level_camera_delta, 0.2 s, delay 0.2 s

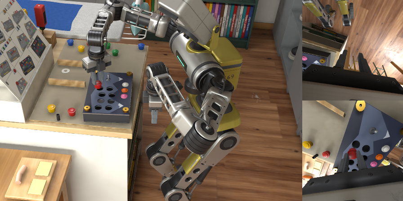R -187 1087 1396, -1 100 0, 82 1 58, 23. L 51 1055 1144, 0 100 0, 2 0 -100, 34. Base. Camera 2071, 2 65 76, 100 -4 0

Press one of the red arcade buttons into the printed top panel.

R546507519500500499488 L500500500 B500500500
